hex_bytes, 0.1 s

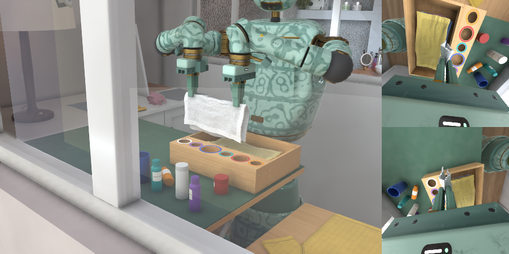R 8 289 1320, 0 100 1, 67 -1 74, 6. L 149 291 1193, 0 100 1, -67 0 -74, 6. Base. Camera 517, 0 30 95, 100 -1 0

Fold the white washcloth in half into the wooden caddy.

800800800800800800F01800800800800800800EFD7D7844808
